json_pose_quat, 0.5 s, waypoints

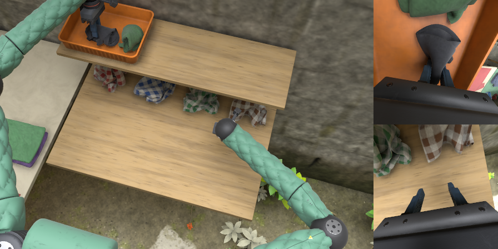R 806 -265 94, 42 0 -91, 0 -100 0, 59. L 939 320 383, -24 -7 -97, -97 1 24, 20. Base. Camera -19 -317 1705, 45 12 -89, 28 -96 1
{"right": {"position": [0.806, -0.265, 0.094], "rotation": [0.000, 0.976, 0.001, 0.216], "gripper": 0.059}, "left": {"position": [0.939, 0.320, 0.383], "rotation": [0.111, 0.701, -0.702, -0.061], "gripper": 0.020}, "base": [0.000, 0.000, 0.000]}

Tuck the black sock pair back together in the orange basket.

{"left": {"position": [0.951, 0.325, 0.414], "rotation": [0.061, 0.706, -0.706, 0.004], "gripper": 0.014}}
